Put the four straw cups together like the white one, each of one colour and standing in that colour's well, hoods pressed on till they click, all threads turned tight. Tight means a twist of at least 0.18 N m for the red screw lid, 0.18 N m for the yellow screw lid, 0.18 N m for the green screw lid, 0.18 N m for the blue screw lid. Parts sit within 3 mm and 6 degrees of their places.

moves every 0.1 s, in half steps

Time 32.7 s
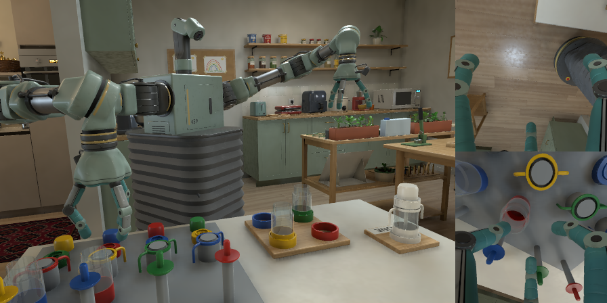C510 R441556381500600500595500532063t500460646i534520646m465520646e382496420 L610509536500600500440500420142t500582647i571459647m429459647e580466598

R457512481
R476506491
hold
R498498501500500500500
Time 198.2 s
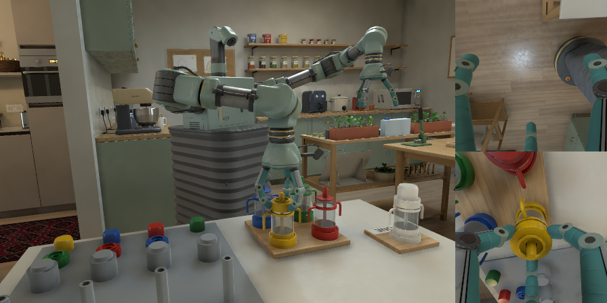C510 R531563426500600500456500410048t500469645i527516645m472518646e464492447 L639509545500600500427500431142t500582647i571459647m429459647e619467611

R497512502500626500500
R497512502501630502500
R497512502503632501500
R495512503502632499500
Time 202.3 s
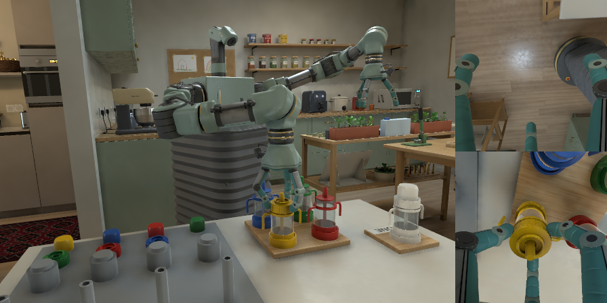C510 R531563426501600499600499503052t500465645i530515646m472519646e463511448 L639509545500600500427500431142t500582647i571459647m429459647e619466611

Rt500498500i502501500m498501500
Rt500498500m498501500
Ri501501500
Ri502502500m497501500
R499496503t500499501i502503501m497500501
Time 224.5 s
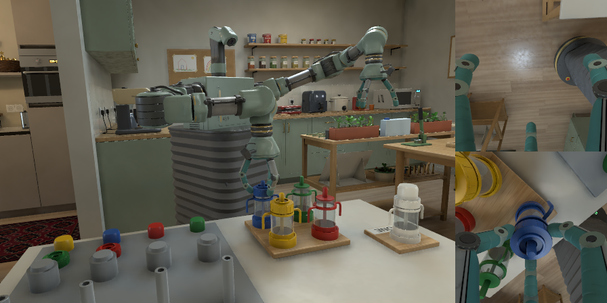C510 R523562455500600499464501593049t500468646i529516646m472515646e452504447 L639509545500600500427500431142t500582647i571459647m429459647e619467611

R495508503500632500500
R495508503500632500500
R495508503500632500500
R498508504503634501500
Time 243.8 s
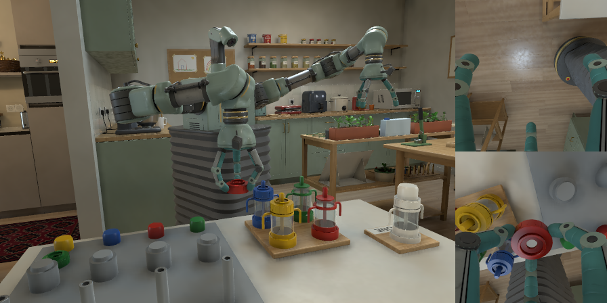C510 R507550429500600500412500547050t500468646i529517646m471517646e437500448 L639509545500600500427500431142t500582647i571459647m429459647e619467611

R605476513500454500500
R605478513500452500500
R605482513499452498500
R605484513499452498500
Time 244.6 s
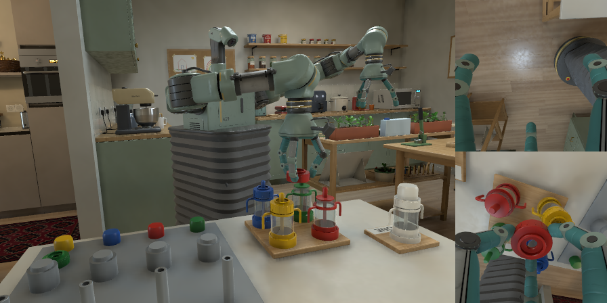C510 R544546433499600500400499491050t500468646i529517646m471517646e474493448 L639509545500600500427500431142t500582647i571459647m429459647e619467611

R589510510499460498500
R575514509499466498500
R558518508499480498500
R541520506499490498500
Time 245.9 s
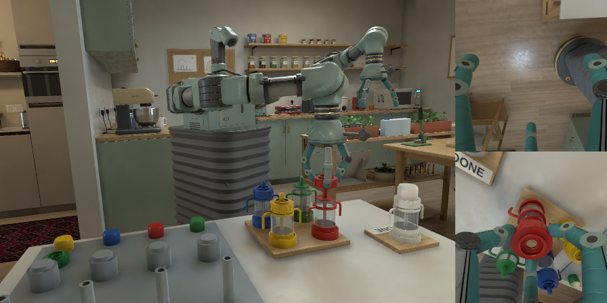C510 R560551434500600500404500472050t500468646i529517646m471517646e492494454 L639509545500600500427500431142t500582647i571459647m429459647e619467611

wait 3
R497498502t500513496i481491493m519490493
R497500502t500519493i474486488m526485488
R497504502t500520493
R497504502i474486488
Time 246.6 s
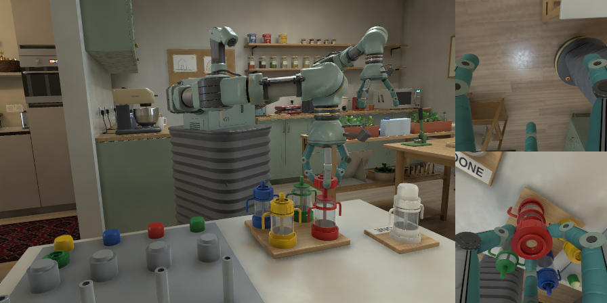C510 R560551434500600500404500473049t500468646i529516646m471516646e491495454 L639509545500600500427500431142t500582647i571459647m429459647e619467611

R497506502m526486488
R497506502
R497510502
R497510502
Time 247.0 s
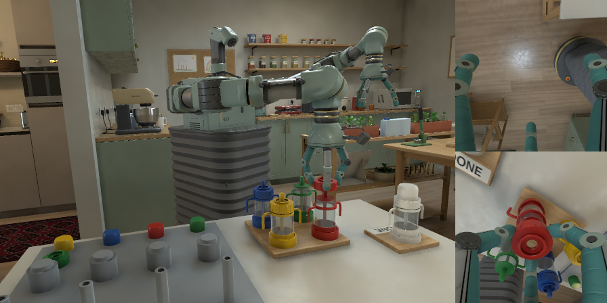C510 R560553434500600500404500472049t500469646i529517646m472517646e491496454 L639509545500600500427500431142t500582647i571459647m429459647e619467611

R497510502
R497510502
R498510501
R498510501
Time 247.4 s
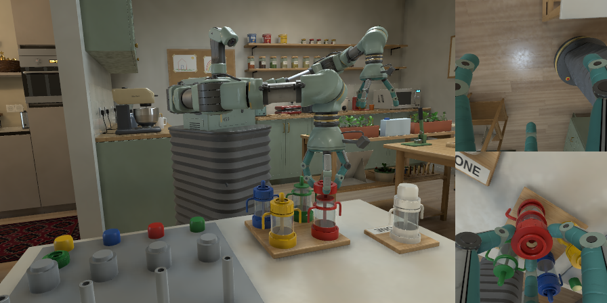C510 R560555434500600500404500472049t500469646i529517646m472517646e491497454 L639509545500600500427500431142t500582647i571459647m429459647e619467611

R498510501
R497510502
R497510502
R496510500
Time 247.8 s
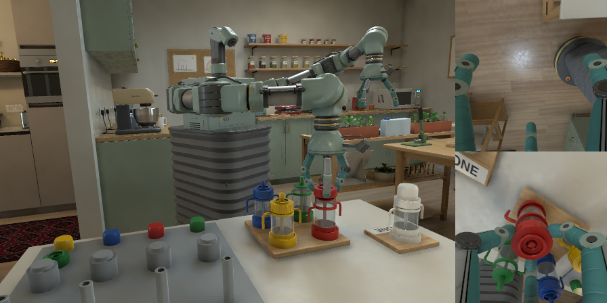C510 R560558434500600500404500473049t500469646i529517646m472517646e491499454 L639509545500600500427500431142t500582647i571459647m429459647e619467611

R496510500
R496510500
R497510502
R497510502
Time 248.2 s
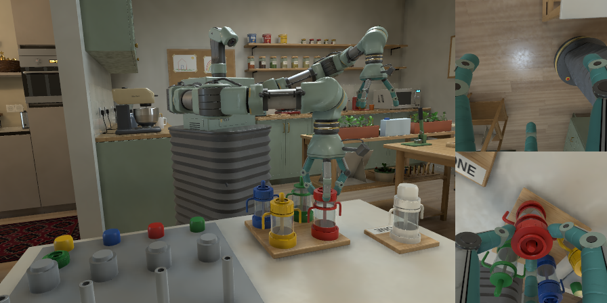C510 R560560434500600500404500473049t500469646i529517646m472517646e491500454 L639509545500600500427500431142t500582647i571459647m429459647e619467611

R498510501
R498510501
R498510501
R497514502
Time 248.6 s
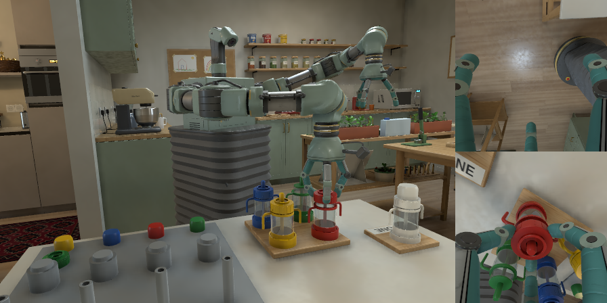C510 R560561434500600500404500473049t500469646i529517646m472517646e491501454 L639509545500600500427500431142t500582647i571459647m429459647e619467611

R497518502
R497498499
hold
hold
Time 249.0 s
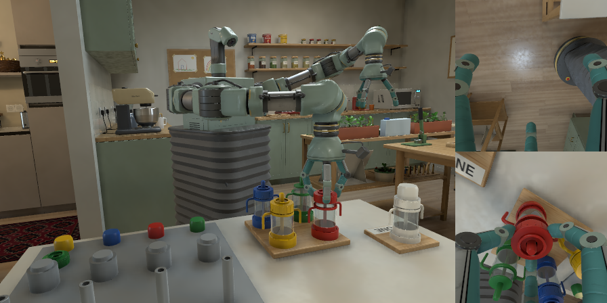C510 R560561434500600500404500473049t500468646i529516646m472516646e492501454 L639509545500600500427500431142t500582647i571459647m429459647e619467611

hold
hold
R497500502
R497502502
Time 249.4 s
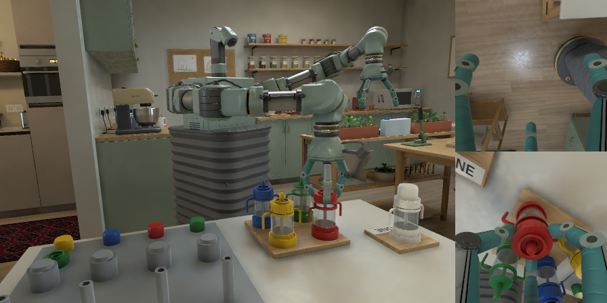C510 R560561434500600500404500473049t500469646i529516646m472517646e491501454 L639509545500600500427500431142t500582647i571459647m429459647e619467611

R495506503
R495510503500512500500
R495512503500552500500
R497510502501594502500t500519493i473487488
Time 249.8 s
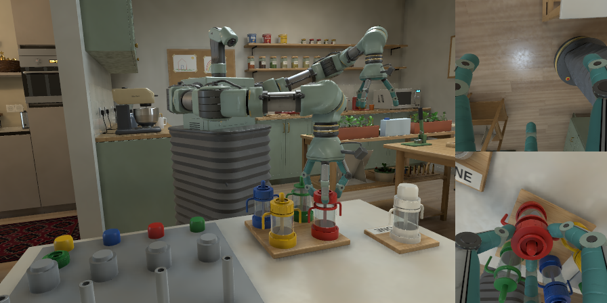C510 R560561434501600499401501488049t500468646i529516645m472517645e491501454 L639509545500600500427500431142t500582647i571459647m429459647e619467611

R497510502501622502500
R497510502501630502500
R495510503500632500500
R495510503500632500500e504534507
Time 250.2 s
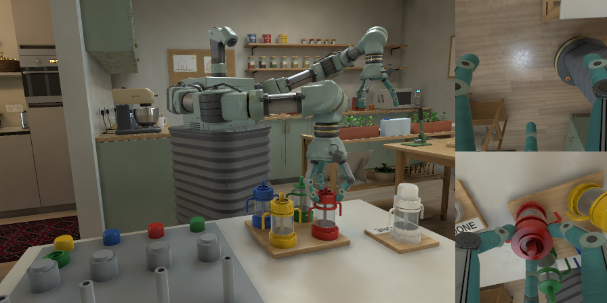C510 R560561434500600499415500553049t500468646i529516645m472517645e492503455 L639509545500600500427500431142t500582647i571459647m429459647e619467611

R495510503502632499500
R495510503502632499500
R495510503502632499500
R496508505501630502500e509512507
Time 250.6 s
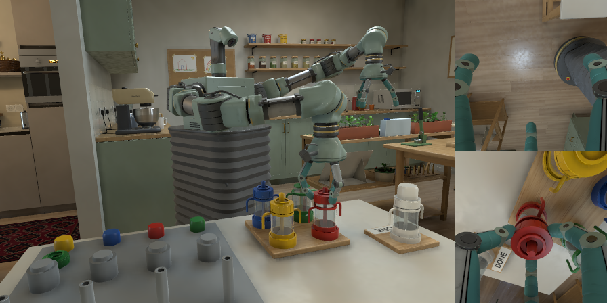C510 R560562434501600499488501599049t500468646i529516645m472516645e491508455 L639509545500600500427500431142t500582647i571459647m429459647e619467611

R496508505501630502500e510506506
R498508504501630502500e509504507
R498508504502632499500e506504503
R498508504502632499500
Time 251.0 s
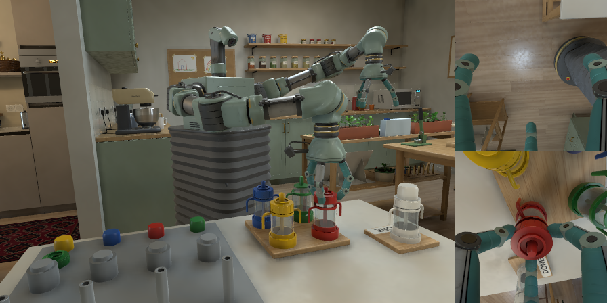C510 R560562434500600499562500578049t500468646i529516645m472516645e492508455 L639509545500600500427500431142t500582647i571459647m429459647e619467611

R496508505502632499500e508506502
R498508504500632500500e507508505
R498508504500632500500e509506504
R498508504500632500500
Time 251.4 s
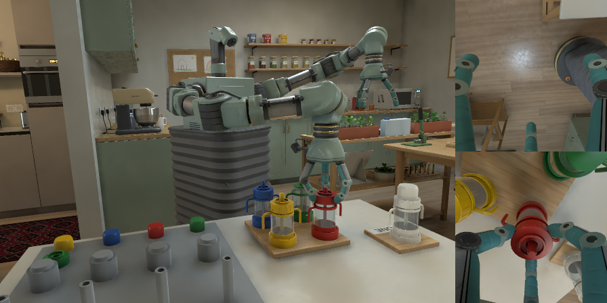C510 R559562434500600499599500510049t500468646i529516645m472516645e492508455 L639509545500600500427500431142t500582647i571459647m429459647e619467611

R498506504502630499500
R498506504502618499500
R498506504502578499500
R498506504500538500500
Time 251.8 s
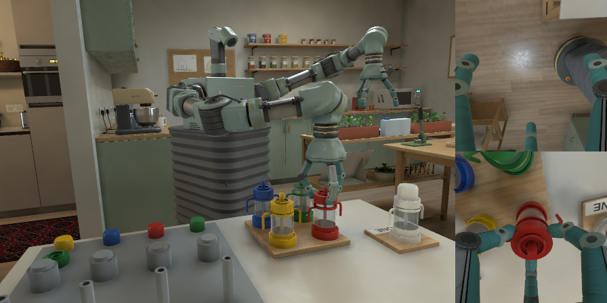C510 R559562434500600500587500450049t500468646i529516645m472516645e492510456 L639509545500600500427500431142t500582647i571459647m429459647e619467611

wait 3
R498504501t500513496i482492494m517490494
R498502501t500503499i495498499m504498499
R498498501t500499500i501500500m499500500
R497496499t500498500i502501500m499501500
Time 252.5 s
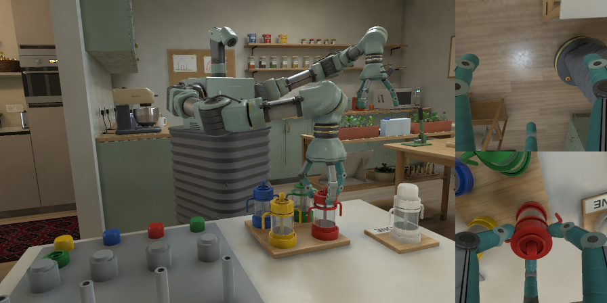C510 R560562434500600500586500449053t500466646i530517646m470517646e492510456 L639509545500600500427500431142t500582647i571459647m429459647e619467611

Rt500497500i503501500m498502500
R497496499500492500500t500497500i503502500m498502500
R497496502500456500500t500497500m498502500
R497496502500414500500i501501500
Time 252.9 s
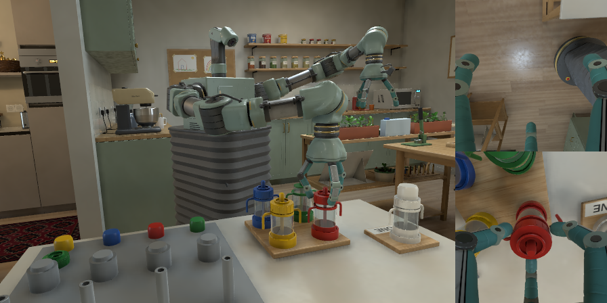C510 R560562434500600500592500461059t500463646i533519646m468519646e492510456 L639509545500600500427500431142t500582647i571459647m429459647e619467611

R497496502500384500500t500498500i501501500m499501500
R498496501500372500500m498501500
R498498501500370500500t500498501i501501501
R498496501500370500500m499500501
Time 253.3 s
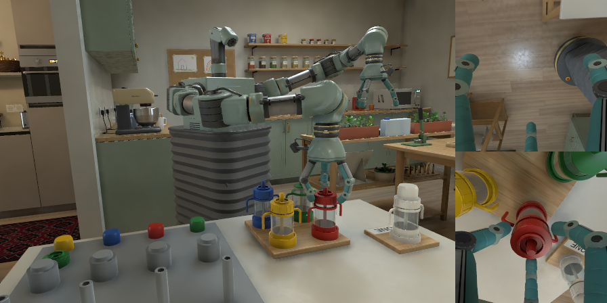C510 R560562434500600499593500536063t500460647i534520646m466520646e492506455 L639509545500600500427500431142t500582647i571459647m429459647e619467611

R497498502500370500500
R497496502500370500500
R497498502501370502500
R497498502501372502500
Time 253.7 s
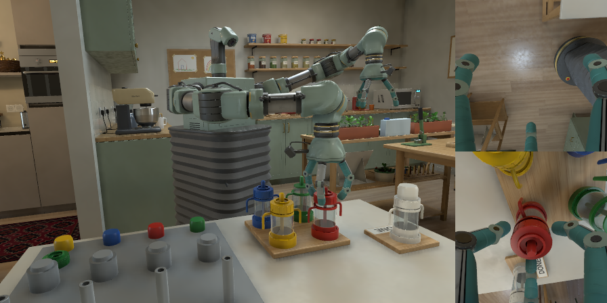C510 R559562434500600500540501592064t500460647i534520647m466520647e491502454 L639509545500600500427500431142t500582647i571459647m429459647e619467611

R498498501500372500500
R497498502502370499500
R497496499500370500500
R496496500500370500500
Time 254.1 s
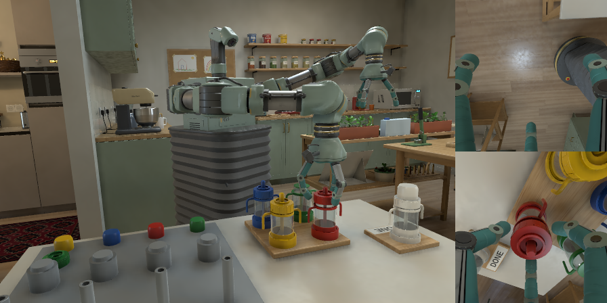C510 R560562434500600500463500593064t500460647i534520647m466520647e492499454 L639509545500600500427500431142t500582647i571459647m429459647e619467611

R497496502500370500500
R497496502502370499500e505494501
R497498502500370500500
R498498501500372500500
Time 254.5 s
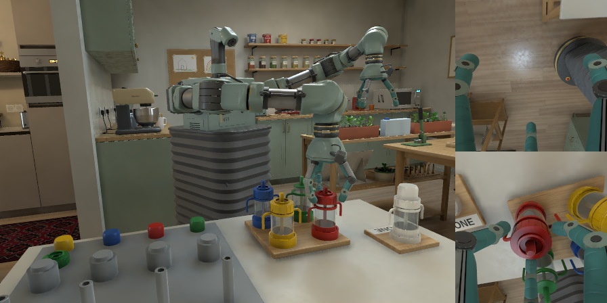C510 R560561434500600500412500548064t500460647i534520647m466520647e492497454 L639509545500600500427500431142t500582647i571459647m429459647e619467611

R498498501500370500500
R498496501500370500500
R497498502500370500500
R497498502500370500500
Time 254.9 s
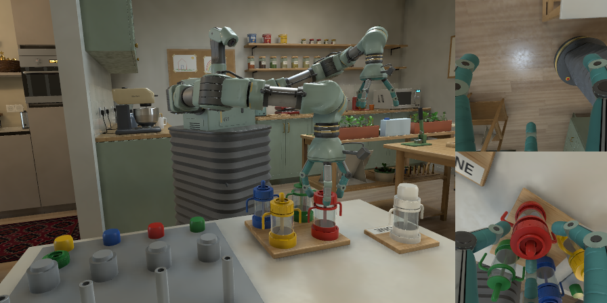C510 R560562434500600500408500462064t500460647i534520647m466520647e492494455 L639509545500600500427500431142t500582647i571459647m429459647e619467611

R497498502500370500500
R497498502500378500500
R497498502500416500500
R497498502500458500500
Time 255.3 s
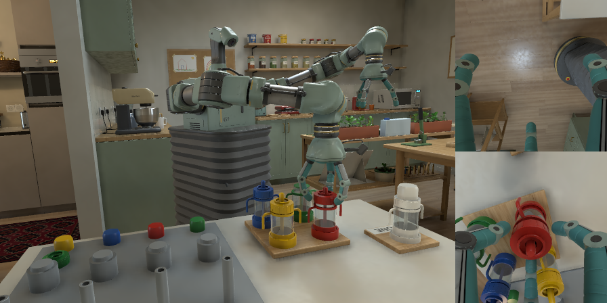C510 R560562434500600499450499413064t500460647i534520647m466520647e492492455 L639509545500600500427500431142t500582647i571459647m429459647e619467611

hold
hold
hold
Rt500509500i493496500m508496500
Rt500503499i497498499m504498499
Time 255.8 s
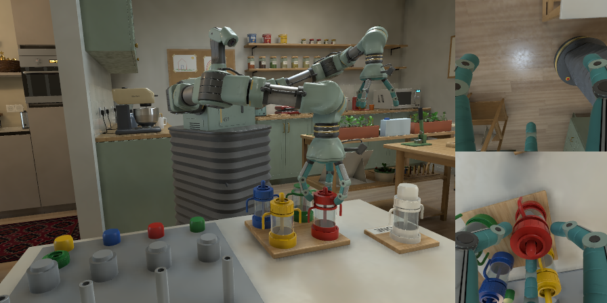C510 R560562434500600499452499413056t500465647i531518647m469518647e492492455 L639509545500600500427500431142t500582647i571459647m429459647e619467611

Rt500510497i488493496m513493496
R497496499t500506500i496497500m501499500
Rt500503499i496498499m504497499
Rt500511497i486492496m515491495
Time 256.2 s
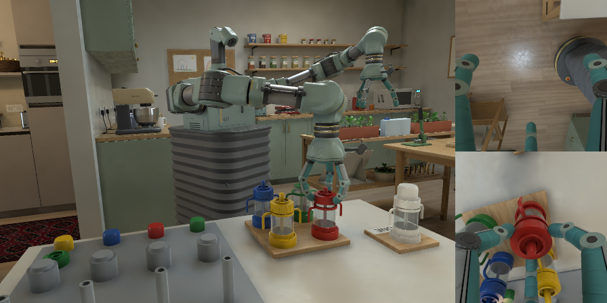C510 R560562434500600499451499413052t500466646i529517646m471517646e492492455 L639509545500600500427500431142t500582647i571459647m429459647e619467611

Rt500519493i476486489m526485488
Rt500521492i474485488m527484487
R497502502
R496510505
R494514506500522500500
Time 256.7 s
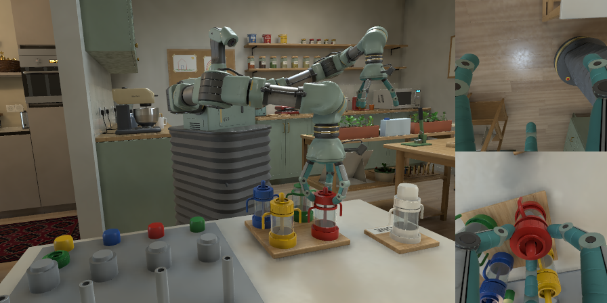C510 R560562434500600499451499413049t500467646i528517646m472517646e492493455 L639509545500600500427500431142t500582647i571459647m429459647e619467611

R493512504500564500500
R495512503502604499500
R497512502503626501500e508530502
R495512503503630501500
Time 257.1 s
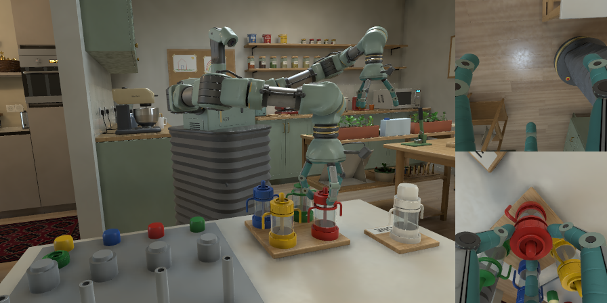C510 R560562434500600500411500455049t500467646i528516646m473517646e492494454 L639509545500600500427500431142t500582647i571459647m429459647e619467611

R495510503501630502500
R495510503500630500500
R495510503500632500500
R495510503500632500500
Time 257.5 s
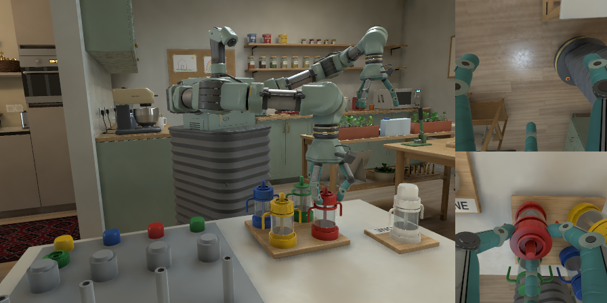C510 R559562434500600499405500532049t500467646i528516646m473517646e491497454 L639509545500600500427500431142t500582647i571459647m429459647e619467611

R495510503501632502500
R495510503501632502500
R497510502500630500500
R495510503500630500500
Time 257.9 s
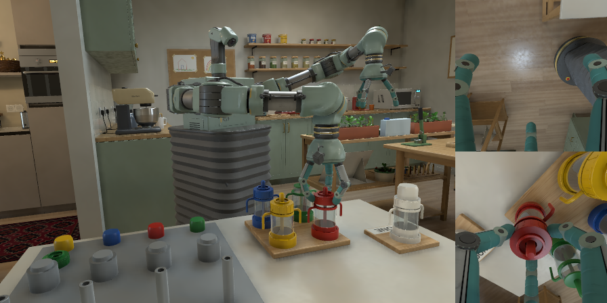C510 R560562434500600499456500590049t500467646i528516646m473517646e492499454 L639509545500600500427500431142t500582647i571459647m429459647e619467611

R495508503500630500500m524483488
R494508501502632499500e504530502
R496508500502632499500e505532504
R494508501500632500500
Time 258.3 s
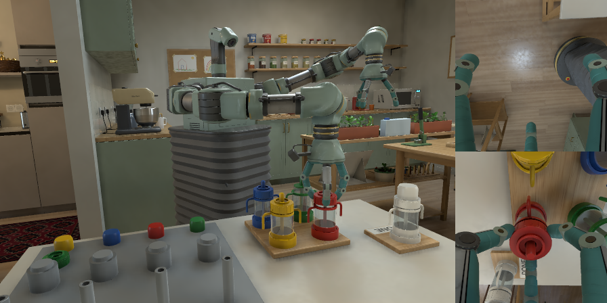C510 R560563434501600500533500595049t500467646i528516646m472516646e491502454 L639509545500600500427500431142t500582647i571459647m429459647e619467611

R495508503501632502500
R495508503501632502500
R497508502500632500500
R494508501500630500500
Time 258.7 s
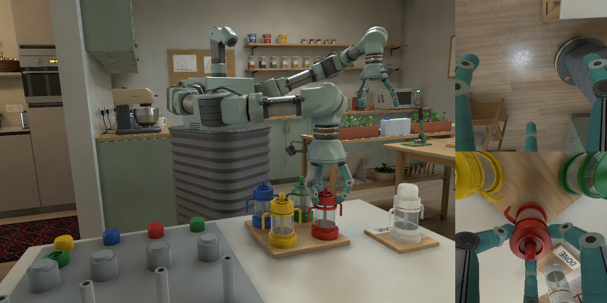C510 R560563434500600500590500543049t500467646i527516646m472516646e491506455 L639509545500600500427500431142t500582647i571459647m429459647e619467611

R495508503500630500500
R494506501500630500500
R495506503500632500500
R495506503500608500500
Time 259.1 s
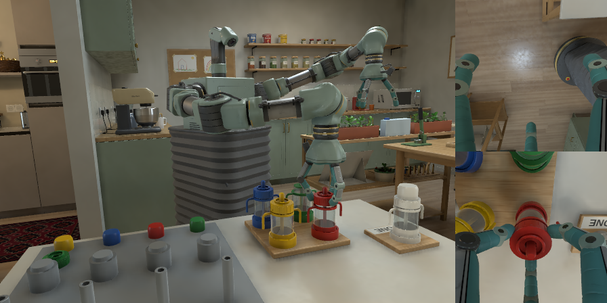C510 R559563434500600499597500476049t500467646i527516646m472516646e492509455 L639509545500600500427500431142t500582647i571459647m429459647e619467611

R495506503503566501500
hold
hold
R497506502500502500500
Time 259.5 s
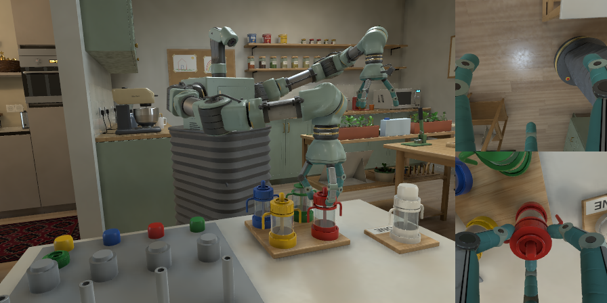C510 R559563434500600500586500450049t500467646i527516646m472516646e492510455 L639509545500600500427500431142t500582647i571459647m429459647e619467611

hold
Rm526485488
R495506503
hold
R495504503t500511497i487492495m514492495
R497500502t500499500i499500500m500499500
R496496500t500498500i501501500m499500500
R497494499t500497500i502501500m498501500
